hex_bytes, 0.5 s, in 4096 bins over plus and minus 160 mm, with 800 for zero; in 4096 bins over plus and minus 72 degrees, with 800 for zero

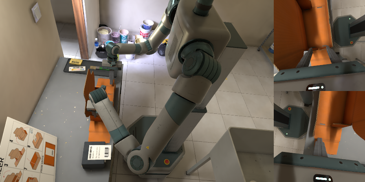R -71 973 878, 0 97 -24, -100 -1 -1, 0. L -102 936 575, 0 98 21, 100 0 2, 63. Base. Camera 1012, 9 76 64, 99 -12 0

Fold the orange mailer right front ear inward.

90E49E88B8017ED7FAFFA800800800800800800829800800800
